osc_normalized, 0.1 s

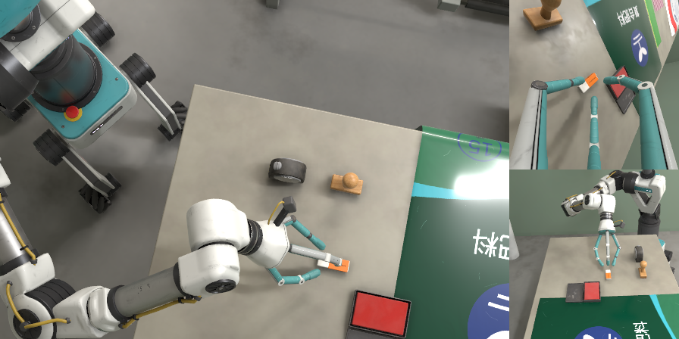R 794 108 54, 58 39 -71, 78 -52 35, 43, tips 0 -28 199, 24 14 199, -24 14 199. Camera 729 -24 1292, -12 13 -98, 69 72 1

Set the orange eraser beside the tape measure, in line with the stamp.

[0.014, 0.008, -0.020, 0.000, 0.000, 0.000, 0.50, 0.000, 0.000, 0.000, 0.000, 0.000, 0.000, 0.000, 0.000, 0.000]
